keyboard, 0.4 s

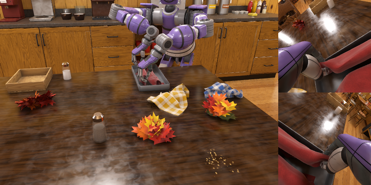R 0 453 1338, 8 100 2, -98 8 -18, 0, tips 16 44 122, 22 56 126, 4 54 124, -12 50 122. L 37 454 1100, 8 100 2, 98 -8 18, 0, tips 18 -47 121, 20 -61 126, 4 -56 124, -13 -54 122. Base. Camera 1258, 0 44 90, 100 0 0

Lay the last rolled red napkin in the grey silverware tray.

R> a2 f2 L> a3 f2
